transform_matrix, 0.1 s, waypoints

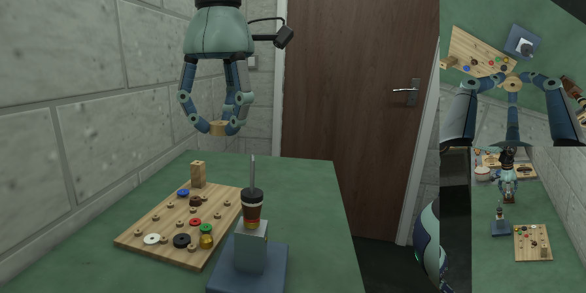R 352 327 1107, 0 0 -100, -21 98 0, 29, tips 0 -23 146, 19 11 146, -20 11 146. Base. Camera 133 633 1190, 56 -77 -30, -82 -58 -2
matrix: -0.977 -0.213 0.003 0.352 -0.213 0.977 -0.002 0.327 -0.003 -0.002 -1.000 1.107; gripper: 0.029; thumb: 0.000 -0.023 0.146; index: 0.019 0.011 0.146; middle: -0.020 0.011 0.146
base: 0.000 0.000 0.000

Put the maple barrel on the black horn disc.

matrix: -0.975 -0.222 -0.005 0.303 -0.222 0.975 -0.004 0.331 0.006 -0.003 -1.000 1.112; gripper: 0.014; thumb: 0.000 -0.015 0.143; index: 0.009 0.006 0.141; middle: -0.010 0.006 0.141
